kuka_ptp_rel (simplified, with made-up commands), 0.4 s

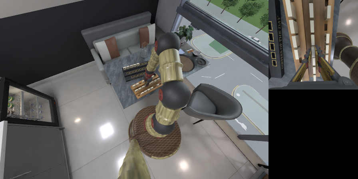R joints 16 22 45 96 1 17 -118, 484 -130 72, -1 0 -100, -98 -20 1, 11. Torso joints 255. Base. Camera 38 170 1017, 41 -14 -90, -31 -95 0

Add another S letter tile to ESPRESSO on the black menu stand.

PTP_REL {A1 -0.65, A2 -3.30, A3 -4.62, A4 -0.63, A5 -0.17, A6 8.29, A7 25.74}
GRIP(8.2)
